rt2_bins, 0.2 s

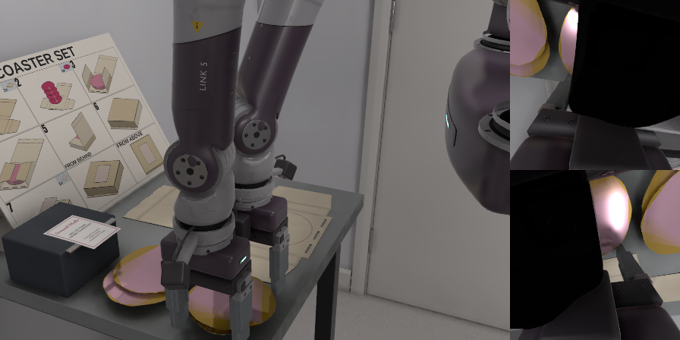R 384 103 877, -2 0 -100, 99 -13 -2, 76. L 397 217 879, -1 0 -100, -99 12 1, 75. Base. Camera 165 723 1340, 29 -86 -42, -95 -32 0

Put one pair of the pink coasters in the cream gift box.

0 128 128 128 128 128 128 52 128 128 128 128 128 128 52 128 128 128
